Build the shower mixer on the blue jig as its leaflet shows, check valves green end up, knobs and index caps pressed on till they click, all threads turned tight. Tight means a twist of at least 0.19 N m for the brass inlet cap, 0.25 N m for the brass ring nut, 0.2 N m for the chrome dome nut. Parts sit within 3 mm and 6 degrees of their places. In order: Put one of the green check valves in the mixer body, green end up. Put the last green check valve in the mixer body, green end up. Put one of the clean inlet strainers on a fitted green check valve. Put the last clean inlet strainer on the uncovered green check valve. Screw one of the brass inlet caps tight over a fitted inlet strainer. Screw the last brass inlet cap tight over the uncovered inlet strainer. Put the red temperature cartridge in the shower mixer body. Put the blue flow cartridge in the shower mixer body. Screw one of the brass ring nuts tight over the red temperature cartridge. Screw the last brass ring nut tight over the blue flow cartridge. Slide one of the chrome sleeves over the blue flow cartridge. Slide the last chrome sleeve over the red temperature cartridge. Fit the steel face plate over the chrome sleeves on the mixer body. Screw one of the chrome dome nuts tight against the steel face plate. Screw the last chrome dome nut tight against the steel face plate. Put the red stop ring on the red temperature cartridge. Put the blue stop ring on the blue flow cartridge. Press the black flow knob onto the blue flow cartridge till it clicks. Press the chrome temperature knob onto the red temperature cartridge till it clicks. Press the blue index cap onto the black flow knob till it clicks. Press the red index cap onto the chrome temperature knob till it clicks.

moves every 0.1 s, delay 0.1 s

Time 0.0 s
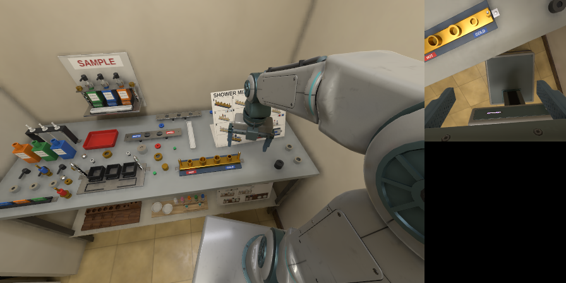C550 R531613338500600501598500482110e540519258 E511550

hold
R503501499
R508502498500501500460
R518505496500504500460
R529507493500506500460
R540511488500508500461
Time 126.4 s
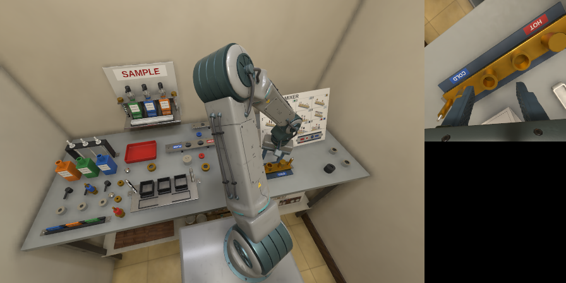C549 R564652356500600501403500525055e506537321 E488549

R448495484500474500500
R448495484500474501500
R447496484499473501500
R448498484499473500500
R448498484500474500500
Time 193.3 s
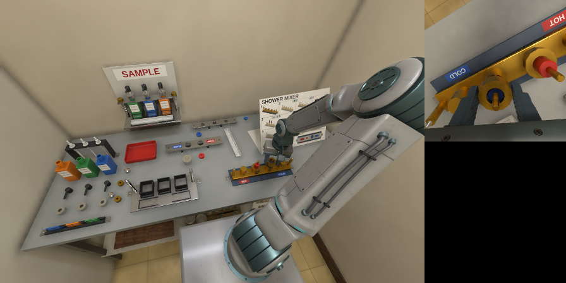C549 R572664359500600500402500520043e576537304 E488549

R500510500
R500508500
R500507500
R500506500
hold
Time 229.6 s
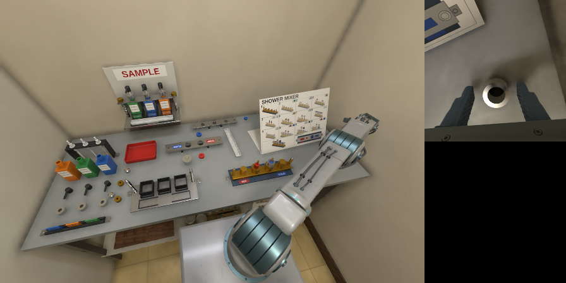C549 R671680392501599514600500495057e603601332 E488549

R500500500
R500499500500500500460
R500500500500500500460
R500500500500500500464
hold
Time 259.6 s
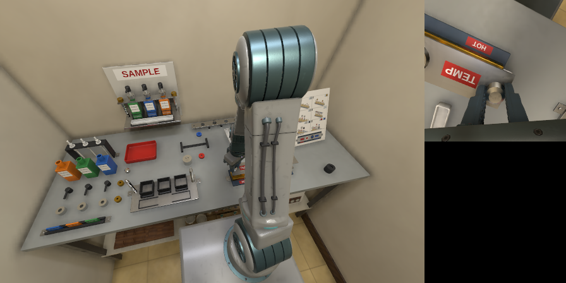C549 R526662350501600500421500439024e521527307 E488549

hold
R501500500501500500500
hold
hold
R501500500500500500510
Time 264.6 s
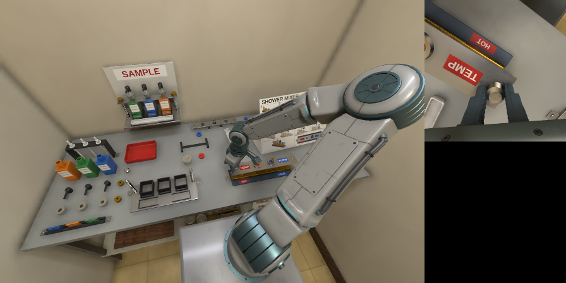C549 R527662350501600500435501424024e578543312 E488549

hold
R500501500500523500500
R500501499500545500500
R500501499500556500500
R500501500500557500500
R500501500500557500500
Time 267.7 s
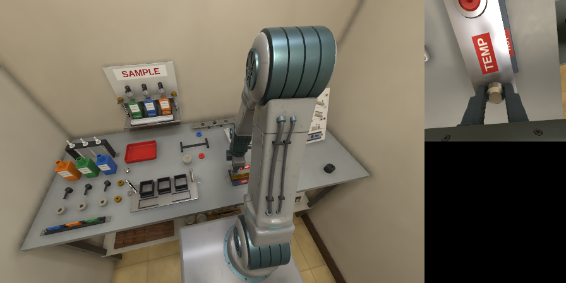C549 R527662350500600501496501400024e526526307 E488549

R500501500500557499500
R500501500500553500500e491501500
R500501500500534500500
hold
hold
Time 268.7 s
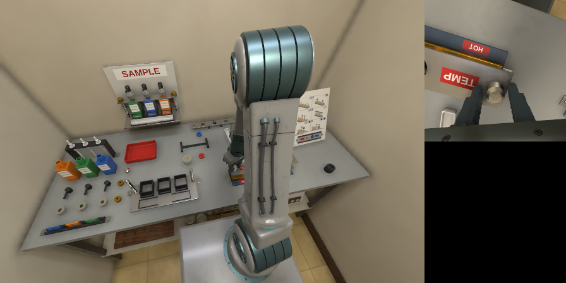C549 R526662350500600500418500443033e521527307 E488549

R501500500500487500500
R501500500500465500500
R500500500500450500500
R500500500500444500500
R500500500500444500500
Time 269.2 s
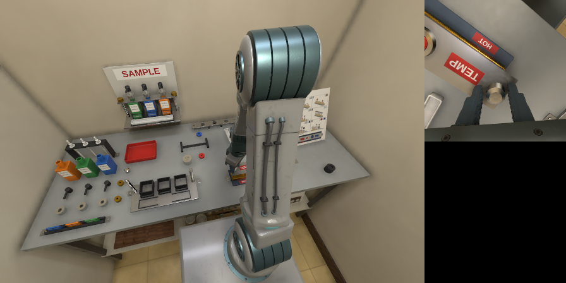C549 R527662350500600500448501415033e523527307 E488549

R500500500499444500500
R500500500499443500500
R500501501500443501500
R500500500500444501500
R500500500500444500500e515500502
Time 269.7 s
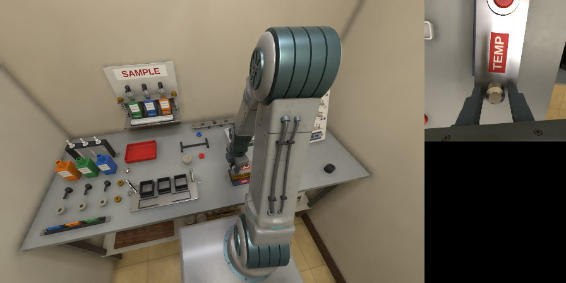C549 R527662350500600501546500411033e529526308 E488549

R500500500500444500500
R500500500499444500500
R500500500499444500500
R499500500500443500500
R500500500500443500500
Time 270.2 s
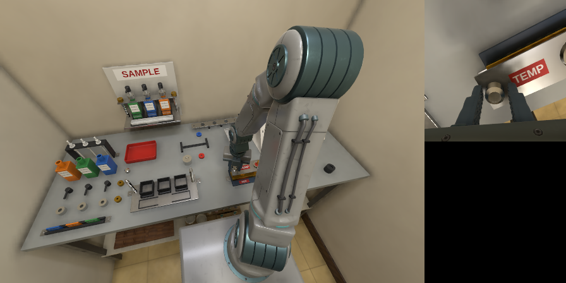C549 R527662350501600500600499493033e536527308 E488549

R500500500500444500500
R499500500500444501500
R499500500500444501500
R500500500500444500500
R500500500500444500500
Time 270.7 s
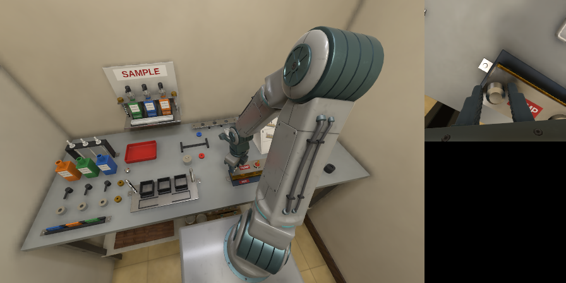C549 R526662350500600500558500581033e543528309 E488549

R500500499500444500500e520505501
R501500500500444500500
R501500500500444500500
R500500500500443500500
R500500499500443500500
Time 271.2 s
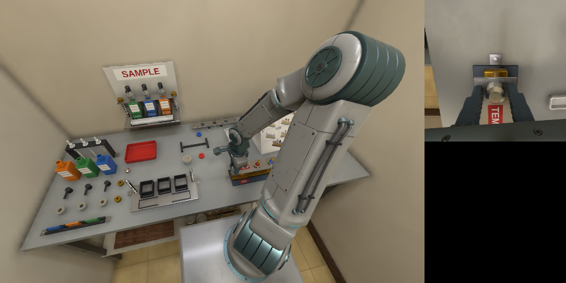C549 R526662350500600500461500592033e553530310 E488549

R500500499500444500500
R500500500500444500500
R500500500500444501500
R500501500500444501500
R501501500500444500500e530517504
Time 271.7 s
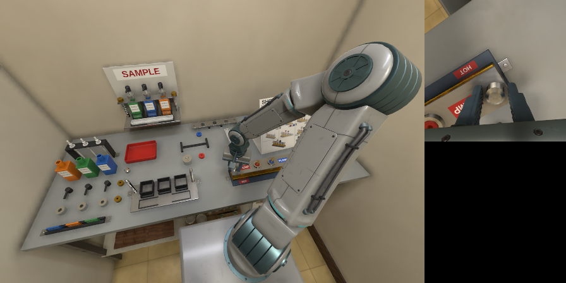C549 R527662350501600500401500515033e565535311 E488549

R500500500500444500500
R501500500500444500500
R500500500500456500500
R500500500500477500500
hold
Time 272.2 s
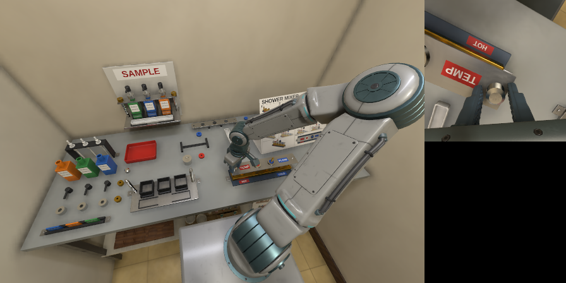C549 R527662350501600500431501427033e578543313 E488549

hold
hold
R500500500500501500467
hold
R500500500500500500500
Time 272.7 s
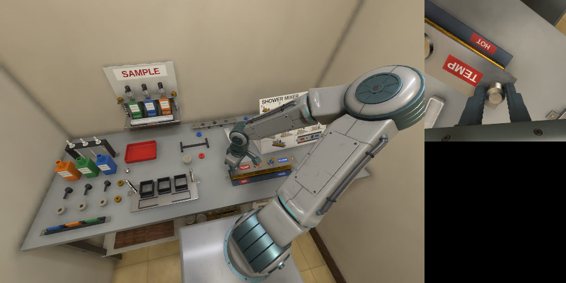C549 R527662350500600500435501424024e579544312 E488549

hold
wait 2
R500500500500523500500
R500500500500545500500
R500500500500556500500
R500500500500557500500
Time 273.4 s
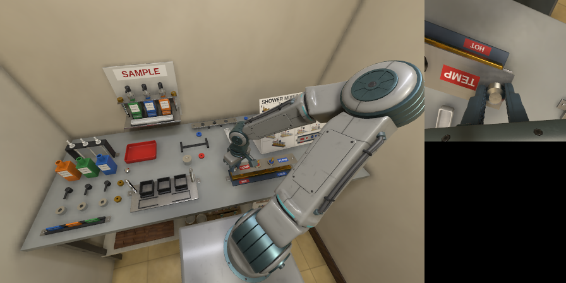C549 R527662350500600500415500447024e575541312 E488549

R500500500500557500500
R500500500500556499500
R500500500500556499500
R500500500500557500500
R500500500500557500500
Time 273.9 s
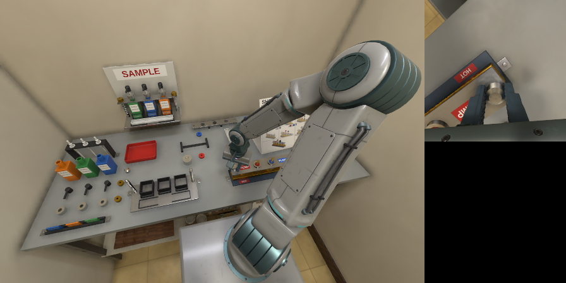C549 R526662350500600501411500545024e561533310 E488549

R500500500499556500500
R500500500499556500500e482495500
R500500500500556499500
R501500500500556499500
R501500500499556500500
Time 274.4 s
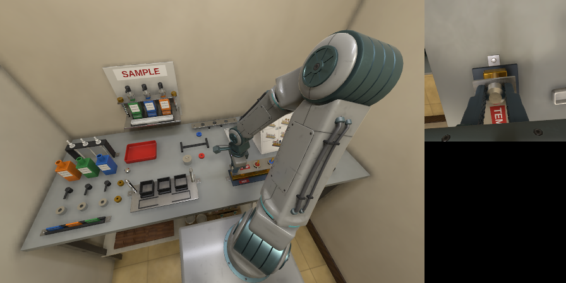C549 R526662350500600501492499600024e549529309 E488549

R501500500500557500500
R501500500500557500500
R501500500500556499500
R501500500499556499500
R501500500500556500500
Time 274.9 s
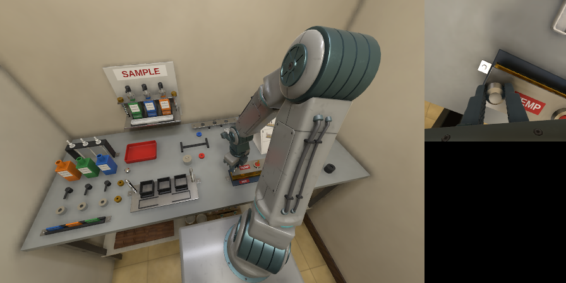C549 R526662350500600501581499559024e540527309 E488549

R501500500500556500500e490499499
R501500500500556500500
R501500499500557500500
R501500499500557500500
R500500499500556500500
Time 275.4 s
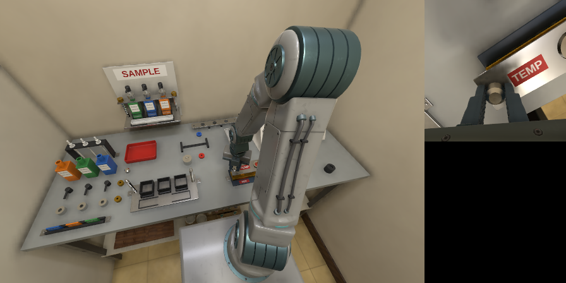C549 R527662350500600500592500462024e534527308 E488549

R500500499500556499500
R500500499500556499500
R500500499500556500500
R500500499500556500500
R500500500500557500500e491500500
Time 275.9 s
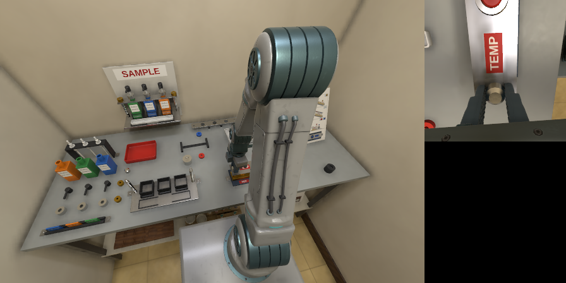C549 R527662350500600500516500401024e527527308 E488549

R500500500500557500500
R500500500500556500500
R500500500500552499500
R500500500500534499500
hold
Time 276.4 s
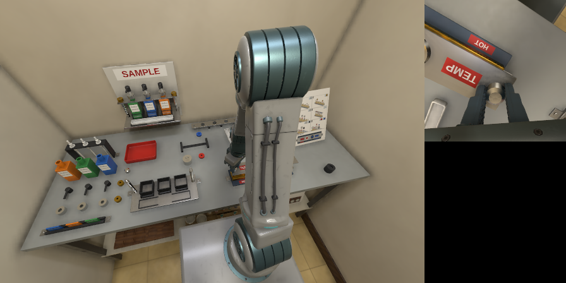C549 R527662350500600500425500433024e521527308 E488549

hold
hold
R500500500501500500510
R500500500501500500509
hold
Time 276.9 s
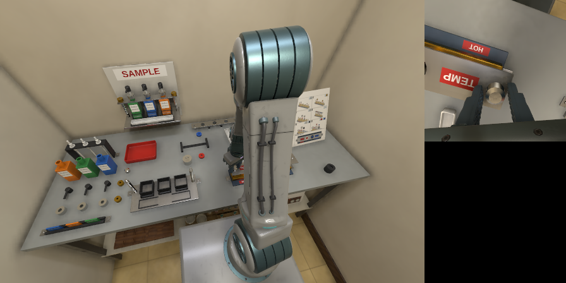C549 R526662350500600501418500443034e520527308 E488549

hold
R501500500500488500500
R501500500499466500500
R501500500499450500500
R500500501500444500500
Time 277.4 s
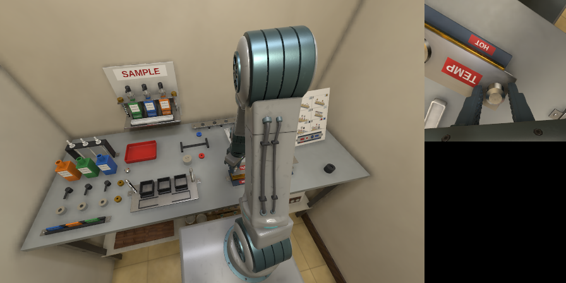C549 R527662350500600500440500420033e522527308 E488549

R500500500500443500500
R500500500500443500500
R500500500500444501500
R500500501499444501500
R500500500499444500500
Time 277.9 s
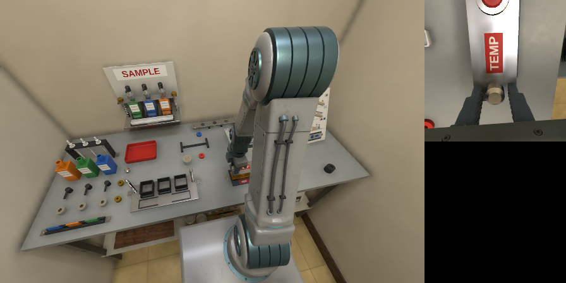C549 R527662350500600501537501407033e528527308 E488549

R499500500500444500500e515500501
R499500500500444500500
R500500500500444500500
R500500501500443500500
R500500500500443500500
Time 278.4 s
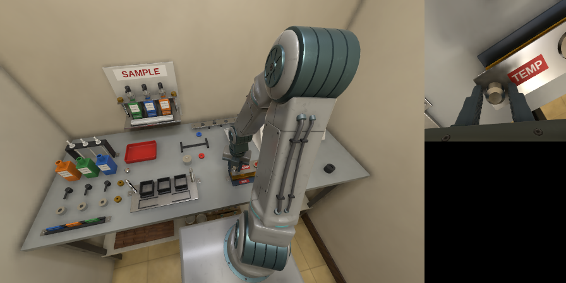C549 R526663350501600501598499483033e535527309 E488549

R500500500499444500500
R500500499499444500500
R500500500500444501500
R500500500500444501500
R500500500500444500500
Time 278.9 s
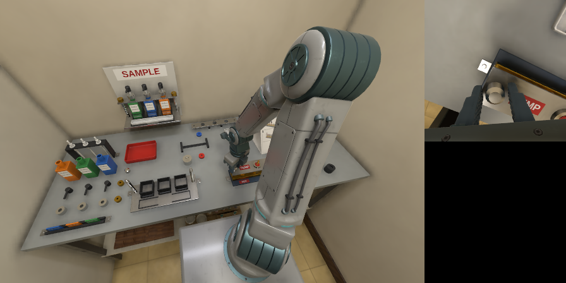C549 R527663350500600500566500575033e542528309 E488549

R499500500500444500500
R500500499500444500500e520505501
R500500499500443500500
R501500500500443500500
R500500500500444500500
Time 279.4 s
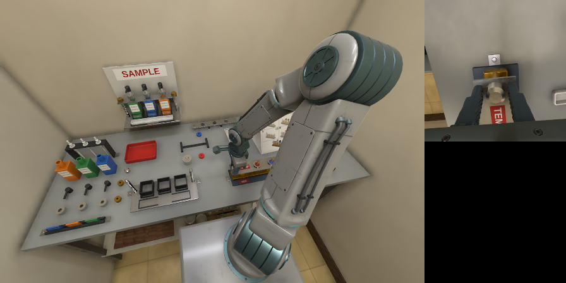C549 R526663350501600500470500595033e551530310 E488549

R500500500500444500500
R500500499500444501500
R500500499500444501500
R501500500500444500500
R500501500500444500500
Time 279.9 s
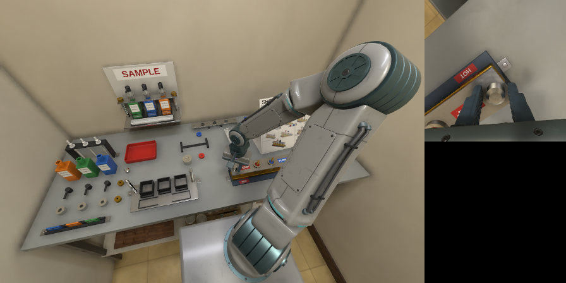C549 R527663350500600500403500525033e562534311 E488549

R500501500500444500500e530517504
R501500500500444500500
R501500500500444500500
R500500501500456500500
R500500501500477500500
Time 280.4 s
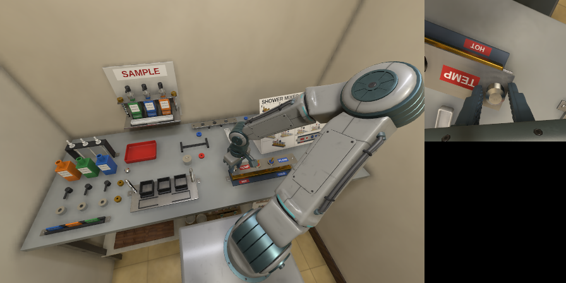C549 R527663350501600500427501431033e577542313 E488549

hold
hold
hold
R500500499500500500467
hold
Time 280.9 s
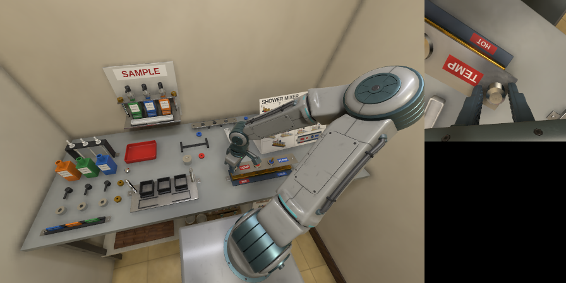C549 R527663350501600500436501424031e579544313 E488549

R500500500
hold
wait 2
R500500500500523500500
R500500500500546500500
R500500500500556500500
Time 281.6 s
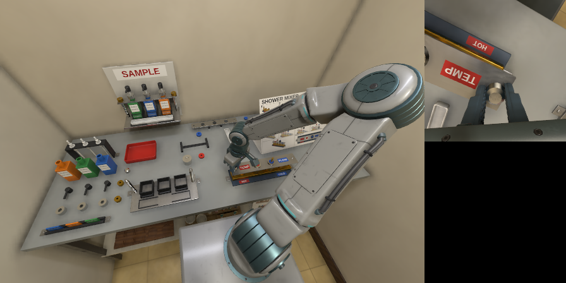C549 R527663350500600500421500439024e578543313 E488549

R500500500500557500500
R500500500500557500500
R500500500500556500500
R500500500500556499500
R500500500500556499500
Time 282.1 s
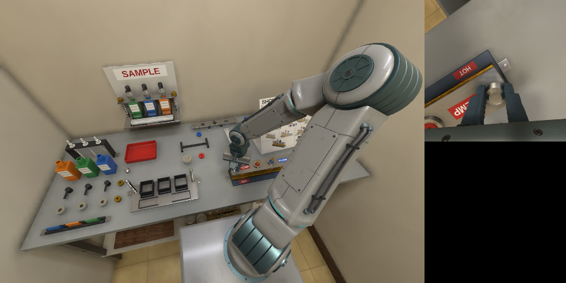C549 R527663350500600500406500535024e564535311 E488549

R500500500500557499500
R500500500500557500500e481493499
R500500500499556500500
R500500500499556500500
R501500500500556499500
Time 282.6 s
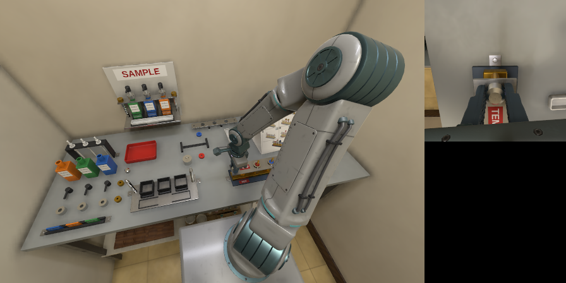C549 R526663350500600501481499598024e552530310 E488549

R501500500500556499500
R501500500500556500500
R501500500500557500500
R501500500500557500500
R501500500500556500500
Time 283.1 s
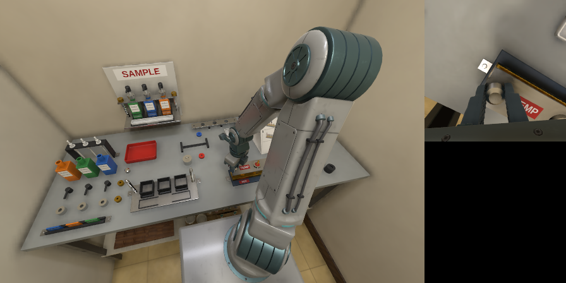C549 R526663350500600501574499567024e543528309 E488549

R501500500500556500500
R501500500500556500500
R501500500500556500500
R501500500500557500500e490500500
R501500500500557500500
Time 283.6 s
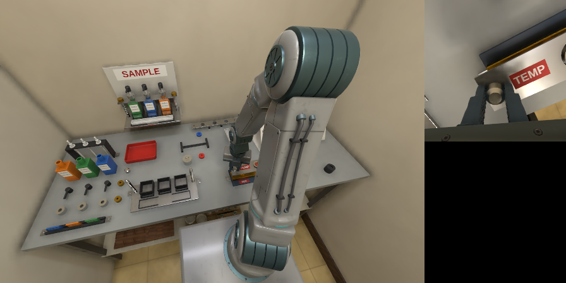C549 R527663350500600501596500472024e535527309 E488549

R501500499500556500500
R500500499500556500500
R500500499500556500500
R500500500500556500500
R500500500500556500500
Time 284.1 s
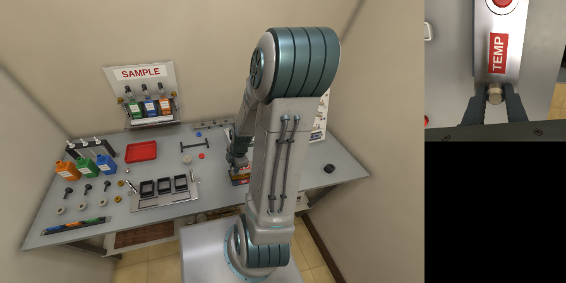C549 R527663350500600500526500403024e529527308 E488549

R500500500500557500500
R500500500500557499500
R500500500500557499500e489501499
R500500500500553500500
R501500500500534500500
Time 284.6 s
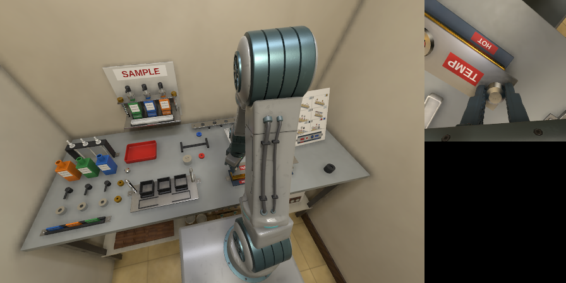C549 R527663350500600500432500427024e522527308 E488549

R500500500501514500500
hold
hold
R500500500500500500510
R500500500500500500509
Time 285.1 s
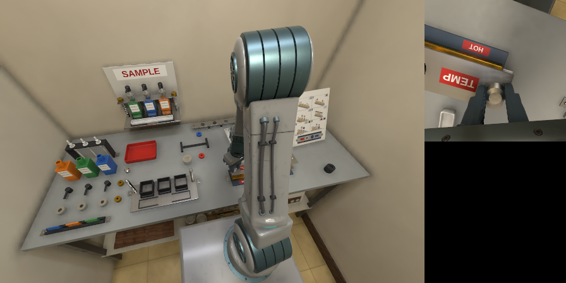C549 R526663350500600501418500442024e521527308 E488549

hold
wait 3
R500494500
R500487500
R497478500500498500500
R492473501500494500514
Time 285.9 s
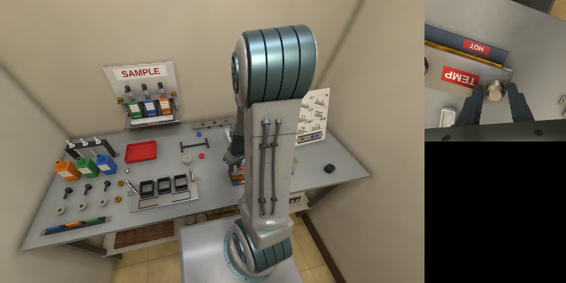C549 R526660350500600501418500442033e521526305 E488549

R480473502500485499500
R469478502500477499500
R459484503499470500500
R455489504499466501500
R453494503500464500500
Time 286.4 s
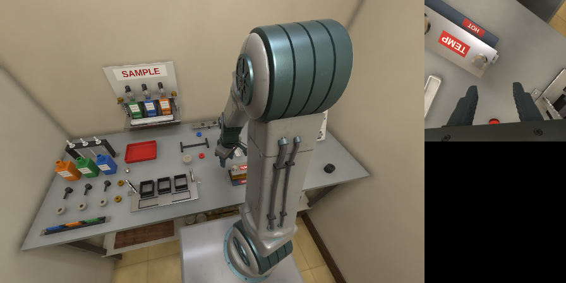C549 R514648351501600501440501420047e521522294 E488549

R452497503500464500500
R452499503500464501500
R452501504500464501500
R453502503500464500500
R452503503500465500500
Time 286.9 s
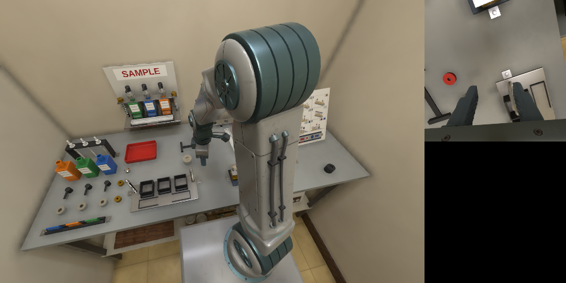C549 R489646353500600501501501400047e515524297 E488549

R452505503500465501500
R452506504500464501500
R453506504500464500500
R453507503500465500500
R453508503500465501500
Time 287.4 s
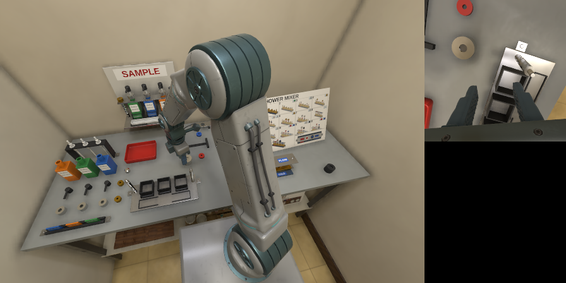C549 R464649355500600501562501422047e505529305 E488549

R453509503500465501500
R453509504500465500500
R452510503500465500500
R453511503500465500500
R453512503500465501500
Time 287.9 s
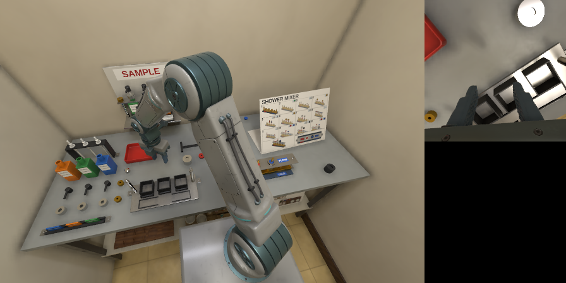C549 R439653356500600501597500474047e493539315 E488549

R454513504500465501500
R454514504500465500500
R454516503500465500500
R453517503500465500500
R454519503500466501500
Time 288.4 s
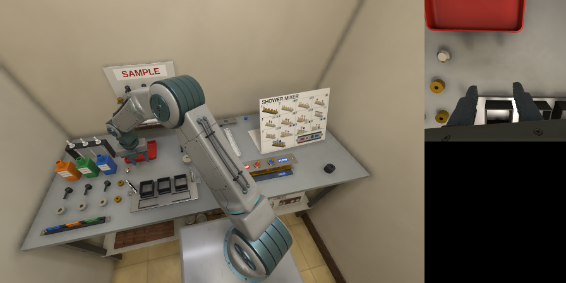C549 R415660358500600500593500537047e480554325 E488549

R457521503500467501500
R463522503500472501500
R470522502501477500500
R481519501501486500500
R490515500500493501500
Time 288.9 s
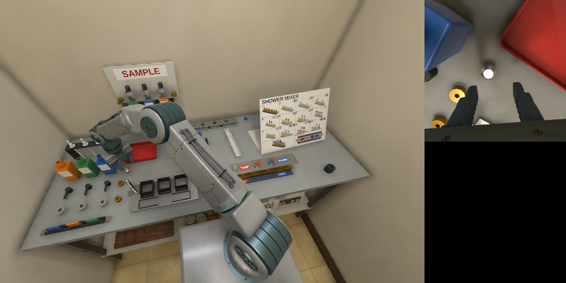C549 R394671359500600500560500580047e467574330 E488549

R497508501500497501500
hold
hold
hold
hold
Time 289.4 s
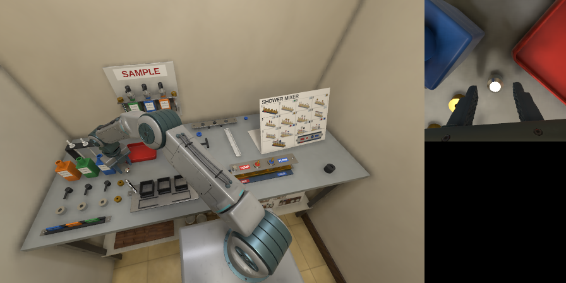C549 R392675360500600500554500584047e465579330 E488549

hold
R501505500
R501512500e500507504
R501517500e499510505
R500517500
R500511499
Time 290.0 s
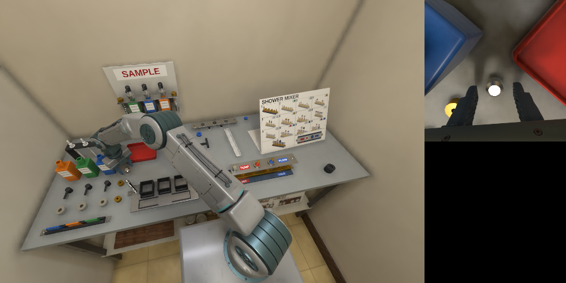C549 R392679360500600500554500584047e465581331 E488549

hold
R500500500
R500500500500500500460
R500500500500500500460
R500500500500500500471
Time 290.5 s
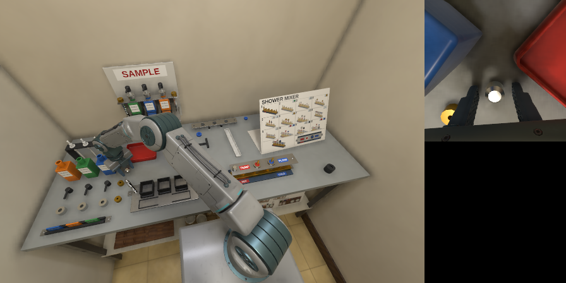C549 R392682360500600500554500584029e464583332 E488549

hold
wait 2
R501493500
R503486500
R510478500500498500500
R520473500500495500500
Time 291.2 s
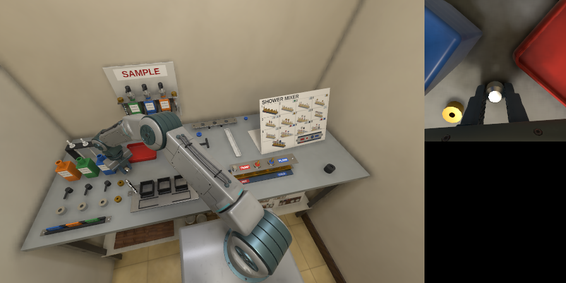C549 R392680360500600500554500584024e465581331 E488549

R535471501500490500500
R548472502500487500500
R556475502500485500500
R559478501499484499500
R561481501499483499500
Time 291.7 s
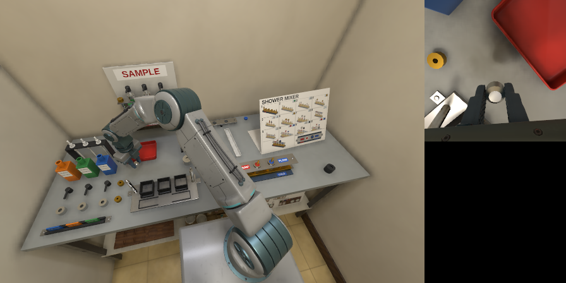C549 R411666360499600501538499592024e481561333 E488549

R562483502499483499500e549470500
R562485502500483500500e549473498
R562487502500483500500
R562488501500483500500
R562489502499483499500
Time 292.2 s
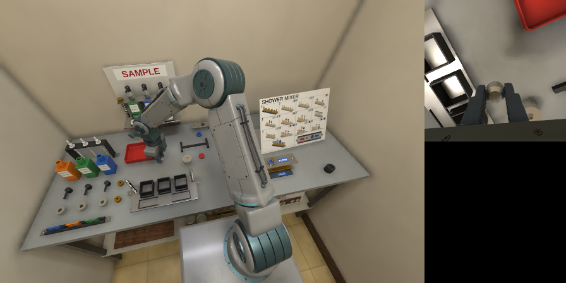C549 R443658361499600501509499600024e506545331 E488549

R563490502499483499500
R562490502500482499500
R562491501500482500500
R562492501500483500500
R563493502499483500500
